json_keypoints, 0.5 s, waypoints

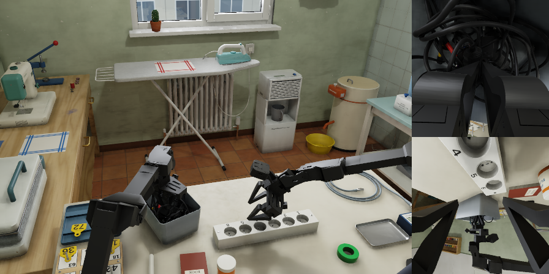R 396 -34 115, 35 57 -74, -89 46 -7, 66. L 540 190 64, 0 0 -100, -82 -57 0, 3. Camera -299 346 789, 83 -28 -48, -32 -95 1
{"right": {"points": [353.2, -103.2, 203.2, 433.7, -54.0, 117.5, 357.6, -14.6, 111.7]}, "left": {"points": [540.3, 190.1, 184.1, 530.9, 183.9, 64.1, 549.5, 196.9, 64.1]}}

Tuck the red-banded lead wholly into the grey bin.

{"right": {"points": [353.3, -103.1, 203.3, 433.7, -53.9, 117.5, 357.6, -14.6, 111.7]}, "left": {"points": [540.6, 189.9, 180.8, 533.0, 183.4, 60.8, 547.5, 197.2, 60.8]}}
